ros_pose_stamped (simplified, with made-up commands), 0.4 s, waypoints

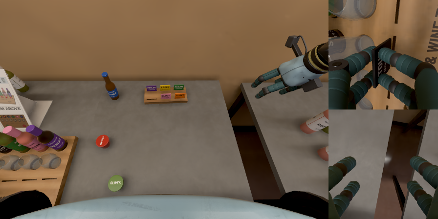R 422 -330 1125, 29 6 -96, 20 -98 0, 66, tips 19 -41 131, 19 41 131, -19 41 131, -19 -41 131. L 179 680 904, 41 -9 -91, -91 -10 -41, 0, tips 19 2 128, 19 -13 133, -19 -13 133, -19 1 125. Base. Head 0 57. Camera 121 1 1467, 54 0 -84, 0 -100 0
right_pose: {position: {x: 0.4215, y: -0.3298, z: 1.1246}, orientation: {x: -0.984, y: -0.098, z: -0.147, w: 0.017}}
right_gripper: {position: 0.0659}
right_thumb: {thumb_x: 0.0188, thumb_y: -0.0411, thumb_z: 0.1306}
right_index: {index_x: 0.0186, index_y: 0.0410, index_z: 0.1313}
right_middle: {middle_x: -0.0186, middle_y: 0.0410, middle_z: 0.1311}
right_ring: {ring_x: -0.0186, ring_y: -0.0412, ring_z: 0.1309}
left_pose: {position: {x: 0.1787, y: 0.6804, z: 0.9040}, orientation: {x: -0.717, y: 0.663, z: -0.188, w: 0.109}}
left_gripper: {position: 0.0000}
left_thumb: {thumb_x: 0.0188, thumb_y: 0.0015, thumb_z: 0.1277}
left_index: {index_x: 0.0186, index_y: -0.0127, index_z: 0.1335}
left_middle: {middle_x: -0.0186, middle_y: -0.0128, middle_z: 0.1334}
left_ring: {ring_x: -0.0186, ring_y: 0.0005, ring_z: 0.1254}
base: {forward: 0.0000, left: 0.0000, turn_left: 0.000}
head: {pan: 0.002, tilt: 0.999}

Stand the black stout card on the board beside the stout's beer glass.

right_pose: {position: {x: 0.4215, y: -0.3297, z: 1.1246}, orientation: {x: -0.984, y: -0.098, z: -0.147, w: 0.017}}
right_gripper: {position: 0.0661}
right_thumb: {thumb_x: 0.0188, thumb_y: -0.0413, thumb_z: 0.1306}
right_index: {index_x: 0.0186, index_y: 0.0412, index_z: 0.1313}
right_middle: {middle_x: -0.0186, middle_y: 0.0413, middle_z: 0.1311}
right_ring: {ring_x: -0.0186, ring_y: -0.0415, ring_z: 0.1308}
left_pose: {position: {x: 0.1793, y: 0.6790, z: 0.9034}, orientation: {x: -0.717, y: 0.663, z: -0.188, w: 0.109}}
left_thumb: {thumb_x: 0.0189, thumb_y: -0.0055, thumb_z: 0.1239}
left_index: {index_x: 0.0186, index_y: -0.0020, index_z: 0.1294}
left_middle: {middle_x: -0.0186, middle_y: -0.0021, middle_z: 0.1296}
left_ring: {ring_x: -0.0186, ring_y: -0.0077, ring_z: 0.1207}
base: {forward: 0.0000, left: 0.0001, turn_left: 0.000}
head: {pan: 0.003, tilt: 0.999}
